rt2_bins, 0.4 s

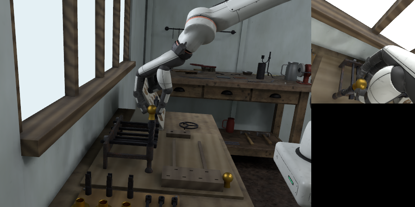R 615 42 238, -2 -4 -100, 96 -28 -1, 23, tips 21 44 176, 34 89 178, 8 89 178, -14 60 80, -31 59 73. Base. Camera 476 891 481, 15 -96 -26, -98 -16 5

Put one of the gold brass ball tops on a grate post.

0 128 128 121 130 127 128 239 128 128 128 128 128 128 128 128 128 128 128 128 128 128 128 128 128 128
